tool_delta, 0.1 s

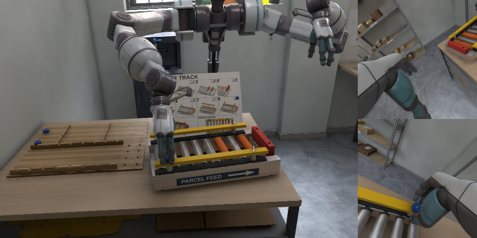R -60 527 859, 1 100 -5, -6 -5 -100, 35, tips 21 30 153, 34 85 154, 9 86 154. L 601 332 1311, 0 100 0, -4 0 100, 119, tips 21 14 152, 30 -130 154, 6 -130 154. Base. Camera 1512, -2 42 91, 100 5 0

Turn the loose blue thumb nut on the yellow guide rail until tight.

R500501499500502480501t500500500i500500500m500500500 L500500500t500500500i500500500
